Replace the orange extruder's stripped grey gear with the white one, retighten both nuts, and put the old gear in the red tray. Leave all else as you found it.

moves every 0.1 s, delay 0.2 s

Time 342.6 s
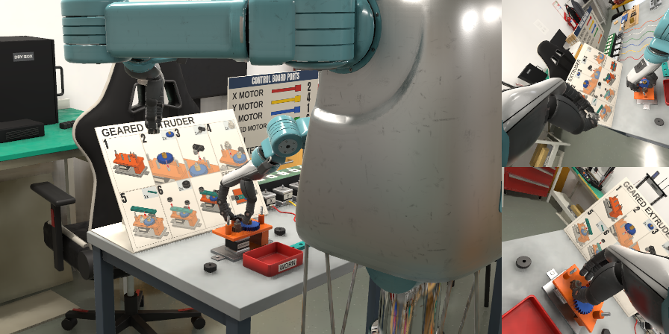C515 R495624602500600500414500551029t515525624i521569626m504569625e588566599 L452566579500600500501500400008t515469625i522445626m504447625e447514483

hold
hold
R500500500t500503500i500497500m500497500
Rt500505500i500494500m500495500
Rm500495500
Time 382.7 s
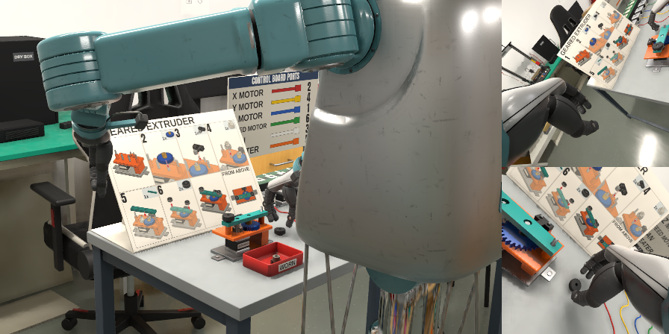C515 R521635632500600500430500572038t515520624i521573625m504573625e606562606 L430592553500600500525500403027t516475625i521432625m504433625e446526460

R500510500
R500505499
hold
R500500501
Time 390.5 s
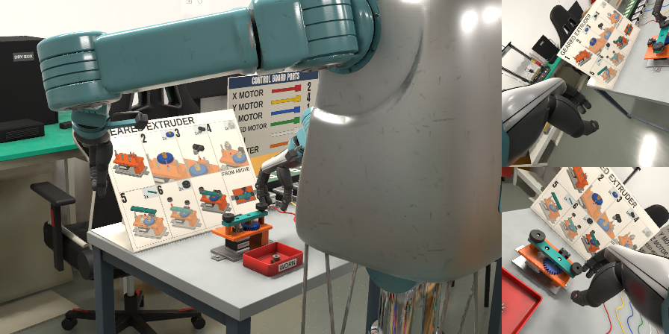C515 R517618614500600500430500572042t515520624i521579626m504575626e606561607 L431592553500600500525500403027t516475625i521432625m504433625e446526460

R489500478
R480500478e480506494
R477500484i501502501e476505495
R474500489i501504501m501505501
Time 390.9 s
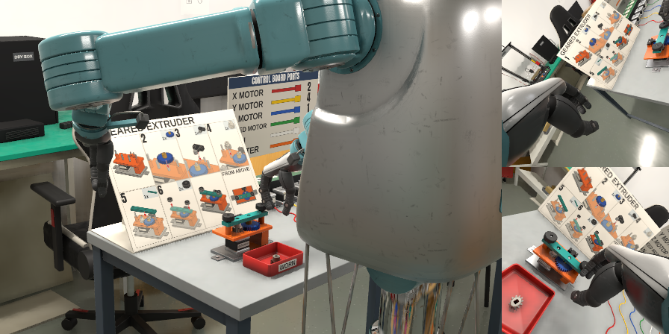C515 R517619608500600501431500572034t515520624i520567624m503571625e606563605 L431592553500600500525500403027t516475625i521432625m504433625e446526460

R479502500i501504501m501509503
R489502511m501510503
R499501518i500502500m501508502
R510500521m500503501
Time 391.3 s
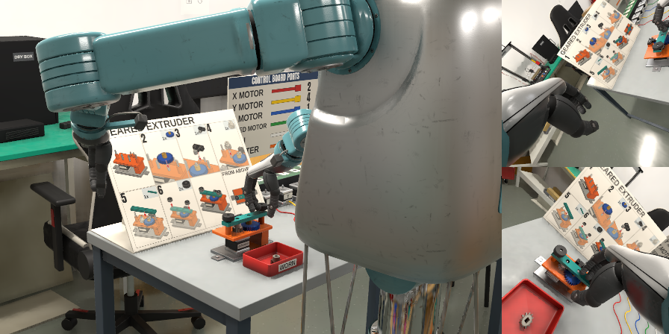C515 R508619604500600500430500572037t515520624i521572625m504572625e598565603 L430592553500600500525500403027t516475625i521432625m504433625e446526460

R518500523
R523501518m499496499
R523501510m499495499
R521501500i498493499m499496499
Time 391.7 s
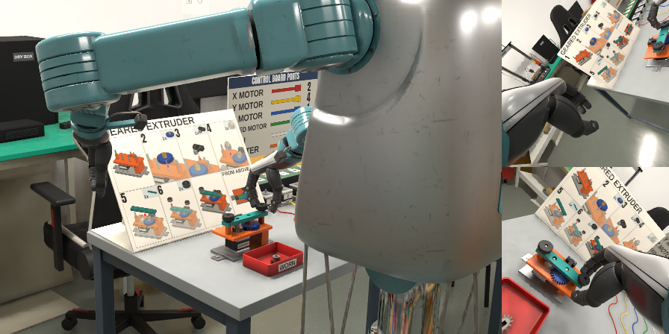C515 R511618612499600500430499571043t515520624i522577626m505578627e601563605 L430592553500600500525500403027t516475625i521432625m504433625e446526460

R514501491i499491499
R504501483i499490499
R495500479i500491499e494504496
R486500476e485506495
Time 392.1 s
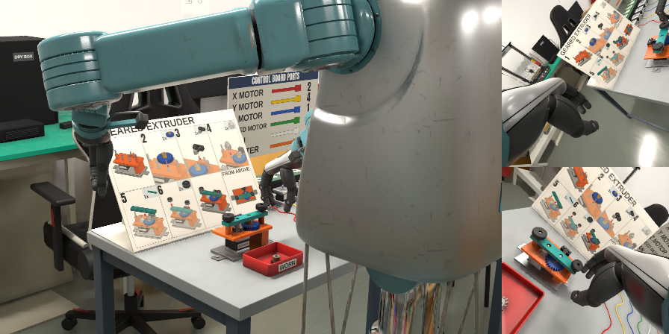C515 R518619613500600500430500572040t515520624i520576625m504574626e608562606 L431592553500600500525500403027t516475625i521432625m504433625e446526460

R478499477i502499500e478507493
R476500485i501502501
R475501493i501504501m501507502
R483503505i500504500m501509502
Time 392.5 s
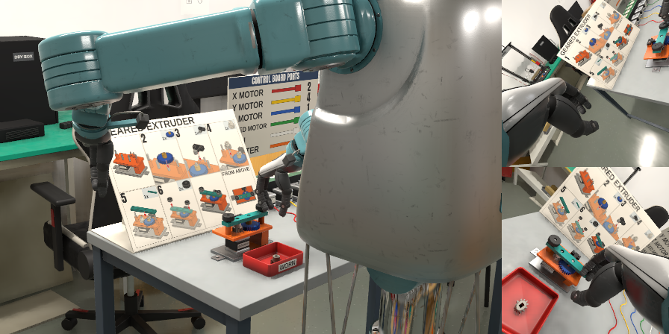C515 R514618605500600500431499572032t515520624i521568624m503567623e604564604 L431592553500600500525500403027t516475625i521432625m504433625e446526460

R492502514i500504500m501509502
R504500519
R512499524m500505501
R519500529
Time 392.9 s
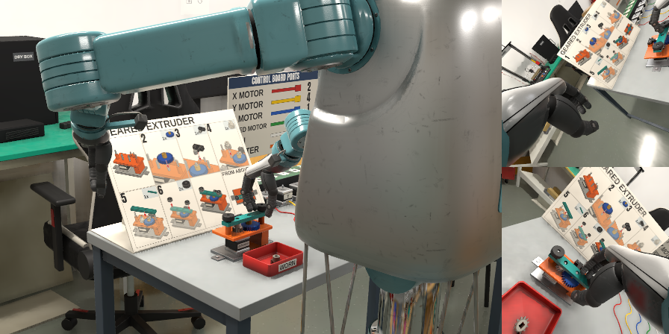C515 R507619607500600500430500571038t515520624i521573625m505574625e597565603 L430592553500600500525500403027t516475625i521432625m504433625e446526460

R518501529m499496500
R504501524m499496499
R484499513m499496499
R470499494e471502497
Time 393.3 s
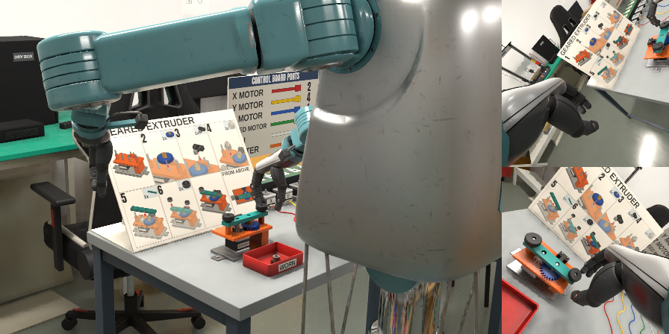C515 R513619618500600500430500571040t515520624i521574625m505577626e603561606 L431592553500600500525500403027t516475625i521432625m504433625e446526460

R469499477e470505492
R485499467
R504500470t507508500
R519501489t502503500
